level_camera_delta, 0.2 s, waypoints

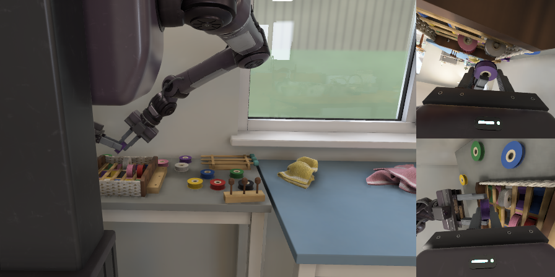R -294 297 977, -71 70 1, 70 71 -2, 17. L -310 303 978, 90 43 7, -17 18 97, 51. Camera 411, 0 27 96, 100 -1 0

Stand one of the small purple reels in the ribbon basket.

R500500500500500500483 L499500500500500500517
